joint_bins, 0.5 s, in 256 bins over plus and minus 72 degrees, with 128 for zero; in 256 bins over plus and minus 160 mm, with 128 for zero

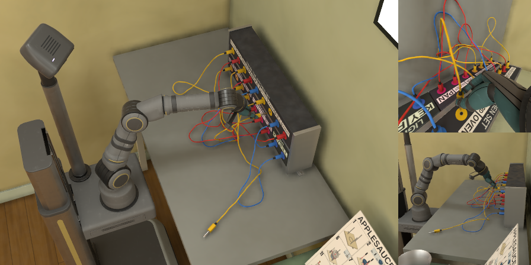R joints -18 20 -35 72 41 63 -137, 601 -20 166, 71 -30 -63, 0 91 -42, 1, tips 12 30 105, 14 51 106, 5 37 53. Torso joints 389. Base. Camera 9 -1135 1580, 20 61 -77, 94 -34 -2

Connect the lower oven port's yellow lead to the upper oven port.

127 127 129 130 129 121 127 1 129 127 128 128 128 128 128 128 128 128 128 128 128
